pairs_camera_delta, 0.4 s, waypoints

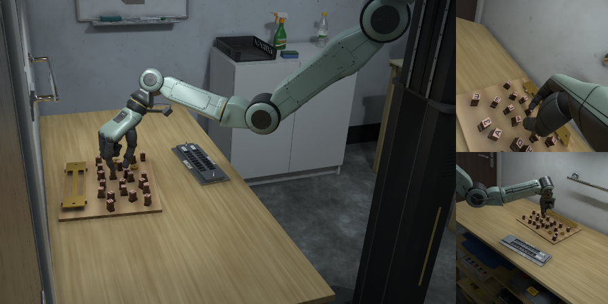R -321 37 1469, -9 91 40, -75 20 -63, 10, tips 20 36 149, 21 76 150, 8 52 90, -13 48 80. Base. Camera 774, 4 -90 -43

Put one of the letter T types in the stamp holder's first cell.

position x=-19 y=+37 z=-55 rotation rx=+0.4 ry=-8.7 rz=-3.9 grip=-1 thumb thumb_x=+0 thumb_y=+0 thumb_z=+0 index index_x=+0 index_y=+0 index_z=+0 middle middle_x=-1 middle_y=+0 middle_z=+0 ring ring_x=+0 ring_y=+0 ring_z=+0
